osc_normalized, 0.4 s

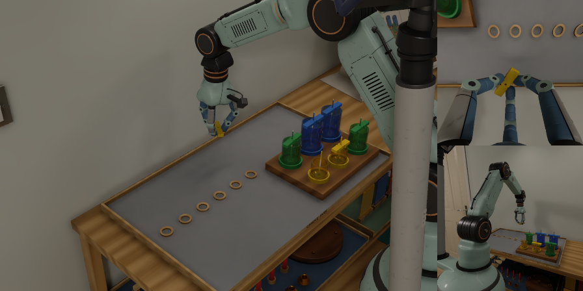R 532 32 147, 1 0 -100, 51 86 0, 16, tips 0 -20 147, 12 8 146, -11 7 146. Base. Camera -315 882 948, 57 -58 -58, -72 -70 -1

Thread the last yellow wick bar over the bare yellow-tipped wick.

[-0.556, -0.315, 0.117, 0.002, -0.002, -0.635, 0.98, 0.000, 0.000, 0.000, 0.009, 0.001, 0.006, -0.007, 0.002, 0.006, 0.000, 0.000, 0.000]
